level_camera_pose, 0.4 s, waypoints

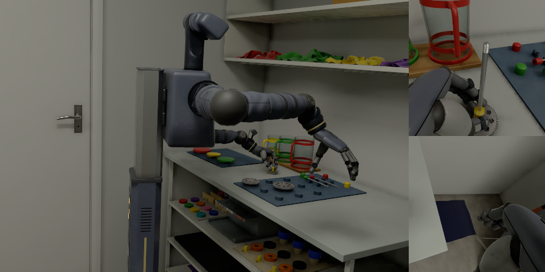R 400 324 1236, 0 100 0, 96 0 -29, 96, tips 15 -12 123, 21 106 124, 4 106 125, -13 107 122, -28 104 102. L 373 536 2083, 35 77 -54, -88 7 -46, 11, tips 15 -34 125, 24 -59 125, 6 -60 125, -10 -43 56, -22 -42 51. Base. Camera 565, 1 19 98, 100 -5 0
R600581559500600500596500471096t500500500i500500500m500500500r500500500l500500500 L593634771535577446412507454011t500500500i500500500m500500500r500500500l500500500 B500500500

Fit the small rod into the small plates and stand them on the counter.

L593634771541582459428501431026t500509500i500490500m500489500r500502503l500502504
